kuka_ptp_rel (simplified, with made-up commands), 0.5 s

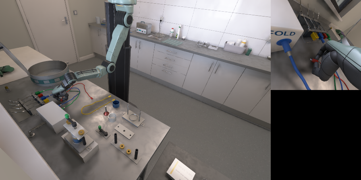R joints 61 22 78 -34 -83 52, 280 -574 1, -10 5 -99, -44 -90 0, 0, tips 20 42 128, 25 67 130, 8 52 77, -13 50 69. Torso joints 703. Base. Camera 1231 -344 745, -74 32 -59, 35 94 7

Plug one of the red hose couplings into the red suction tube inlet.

PTP_REL {A1 0.77, A2 0.92, A3 3.97, A4 0.16, A5 -4.18, A6 0.88}
SET_middle({middle_x 0.0, middle_y 1.1, middle_z -1.0})
SET_ring({ring_x 0.0, ring_y 0.8, ring_z -1.6})
